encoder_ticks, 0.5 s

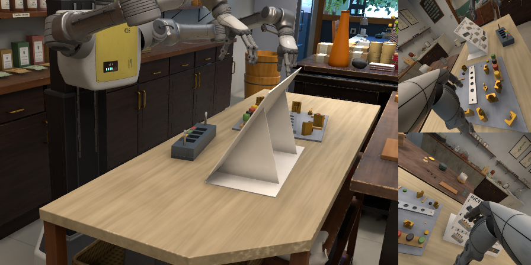R joints 103 29 -63 87 -111 96 -103, 590 101 1110, 0 0 -100, 100 0 0, 104, tips 9 -10 133, 25 112 135, 7 113 135, -11 113 131. L joints 29 85 -10 101 106 -74 -21, 579 495 1015, -3 -2 -100, -73 69 1, 73, tips 9 10 133, 17 -112 134, 6 -47 81, -11 -43 71. Torso joints 651. Base. Camera 1367 -1226 1337, -54 78 -31, 81 58 4
3223,2374,1328,3038,780,3136,877,104,9,-10,133,25,112,135,7,113,135,-11,113,131,2380,3019,1930,3197,3254,1209,1805,73,9,10,133,17,-112,134,6,-47,81,-11,-43,71,651,0,0,2048

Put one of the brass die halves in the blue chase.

3223,2374,1329,3037,781,3136,876,104,9,-10,133,25,112,135,7,113,135,-11,113,131,2420,3030,1869,3179,3262,1237,1770,74,9,10,133,16,-113,135,6,-47,81,-11,-43,71,650,0,0,2048
